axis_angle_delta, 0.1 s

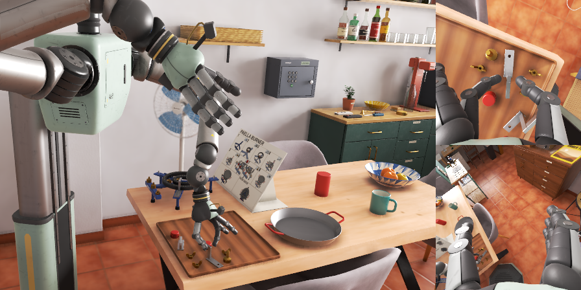R 497 -412 641, 79 9 -60, -4 -98 -19, 126, tips 0 -75 145, 23 74 147, 0 74 147, -23 74 147. L 437 38 65, 25 -24 -94, -68 -73 0, 24, tips 0 22 145, 23 -102 129, 0 -20 146, -23 -101 130. Base. Camera 538 -1171 789, -7 95 -29, 99 10 6

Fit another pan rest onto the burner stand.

right position: 0.0 0.0 0.0; rotation: -0.53 -0.84 0.09 0.1
left position: 0.0 -0.1 -1.0; rotation: -0.86 -0.51 0.02 0.1; gripper: 2.3; thumb: 0.0 -0.1 0.0; index: 0.0 0.0 0.0; middle: 0.0 0.1 0.0; ring: 0.0 -0.2 -0.1
base: 0.0 0.0 0.0
